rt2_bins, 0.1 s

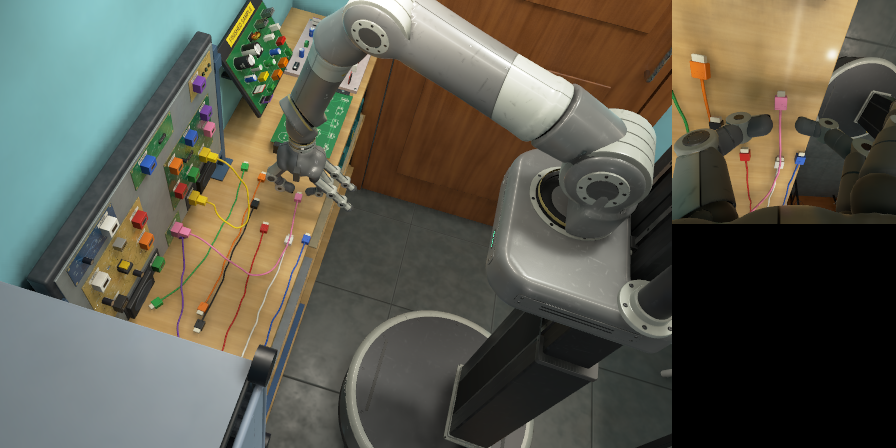R 562 -152 844, -3 -1 -100, -99 -16 4, 25, tips 0 -25 158, 30 125 157, 0 23 160, -30 125 157. Base. Camera 342 651 1946, 8 -56 -83, -95 -31 11

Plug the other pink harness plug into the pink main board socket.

0 128 128 121 128 128 127 212 128 128 128 128 128 128 128 128 128 128 128 128 128 128 128
